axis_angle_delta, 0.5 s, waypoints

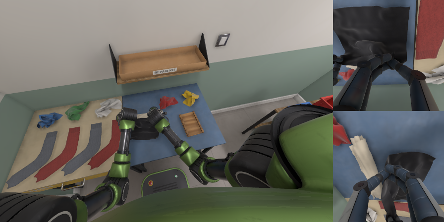R 528 -24 868, 16 6 -99, -99 7 -16, 0, tips 0 -7 145, 12 2 146, -12 4 147. L 533 143 894, 24 -13 -96, 33 94 -5, 0, tips 0 9 145, 12 -2 146, -12 -3 147. Base. Camera 100 -16 1669, 51 -12 -85, -23 -97 0

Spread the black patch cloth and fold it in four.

right position: -1.9 0.2 -2.8; rotation: -0.56 -0.43 -0.70 2.0; thumb: 0.0 2.8 -1.8; index: 0.0 -2.2 -1.2; middle: 0.0 -2.3 -1.3
left position: -1.6 0.4 -3.2; rotation: 0.24 0.80 0.55 5.7; thumb: 0.0 -2.6 -1.6; index: 0.0 2.2 -1.3; middle: 0.0 2.2 -1.3
base: 0.0 0.0 0.0
